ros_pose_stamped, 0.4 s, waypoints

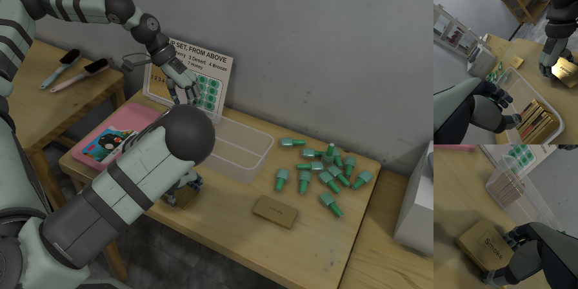R 420 11 12, 3 -1 -100, 94 35 3, 55, tips 12 1 104, 18 68 105, 3 68 105, -11 68 102. L 505 146 176, 1 -1 -100, -47 88 -1, 22, tips 13 -22 104, 17 -57 106, 3 -57 106, -11 -57 103. Base. Camera 180 -550 795, 37 60 -71, 85 -53 -1
right_pose: {position: {x: 0.4201, y: 0.0105, z: 0.0120}, orientation: {x: 0.571, y: 0.821, z: 0.005, w: 0.016}}
right_gripper: {position: 0.0547}
right_thumb: {thumb_x: 0.0123, thumb_y: 0.0005, thumb_z: 0.1043}
right_index: {index_x: 0.0177, index_y: 0.0676, index_z: 0.1054}
right_middle: {middle_x: 0.0033, middle_y: 0.0681, middle_z: 0.1050}
right_ring: {ring_x: -0.0108, ring_y: 0.0683, ring_z: 0.1024}
left_pose: {position: {x: 0.5051, y: 0.1459, z: 0.1757}, orientation: {x: -0.242, y: 0.970, z: -0.005, w: 0.004}}
left_gripper: {position: 0.0224}
left_thumb: {thumb_x: 0.0131, thumb_y: -0.0218, thumb_z: 0.1044}
left_index: {index_x: 0.0174, index_y: -0.0567, index_z: 0.1056}
left_middle: {middle_x: 0.0032, middle_y: -0.0570, middle_z: 0.1056}
left_ring: {ring_x: -0.0108, ring_y: -0.0570, ring_z: 0.1026}
base: {forward: 0.0000, left: 0.0000, turn_left: 0.000}

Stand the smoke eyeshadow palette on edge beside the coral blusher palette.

right_pose: {position: {x: 0.4212, y: 0.0104, z: 0.0417}, orientation: {x: 0.571, y: 0.821, z: 0.009, w: 0.018}}
right_gripper: {position: 0.0394}
right_thumb: {thumb_x: 0.0135, thumb_y: 0.0259, thumb_z: 0.1024}
right_index: {index_x: 0.0175, index_y: 0.0562, index_z: 0.1042}
right_middle: {middle_x: 0.0034, middle_y: 0.0619, middle_z: 0.1040}
right_ring: {ring_x: -0.0106, ring_y: 0.0650, ring_z: 0.1020}
left_pose: {position: {x: 0.4893, y: 0.1334, z: 0.1800}, orientation: {x: -0.151, y: 0.987, z: 0.030, w: 0.036}}
left_gripper: {position: 0.0226}
left_thumb: {thumb_x: 0.0131, thumb_y: -0.0219, thumb_z: 0.1044}
left_index: {index_x: 0.0174, index_y: -0.0569, index_z: 0.1056}
left_middle: {middle_x: 0.0033, middle_y: -0.0569, middle_z: 0.1057}
base: {forward: 0.0000, left: 0.0001, turn_left: 0.000}
